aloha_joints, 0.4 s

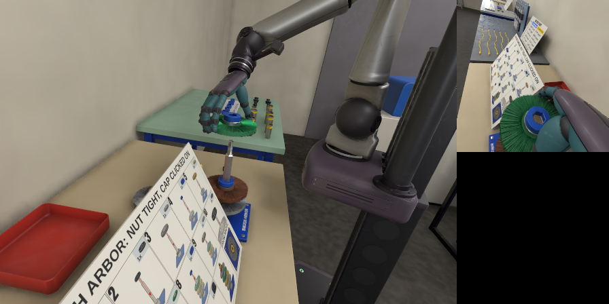R joints -66 8 -45 117 55 60 -76, 316 266 281, -32 10 -94, 28 96 1, 96, tips 15 -13 121, 21 117 117, 4 118 118, -13 113 118, -29 110 97. Torso joints 653. Base. Camera 61 796 478, 40 -82 -41, -87 -48 11
[-1.151, 0.135, -0.794, 2.035, 0.966, 1.056, -1.329, 1.00, 0.015, -0.013, 0.121, 0.021, 0.117, 0.117, 0.004, 0.118, 0.118, -0.013, 0.113, 0.118, -0.029, 0.110, 0.097, 0.653, 0.000, 0.000, 0.000]

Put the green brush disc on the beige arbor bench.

[-0.984, 0.399, -0.811, 1.830, 1.131, 1.182, -1.397, 1.00, 0.015, 0.012, 0.125, 0.020, 0.103, 0.121, 0.004, 0.110, 0.120, -0.012, 0.108, 0.119, -0.029, 0.110, 0.097, 0.653, 0.000, 0.000, 0.000]
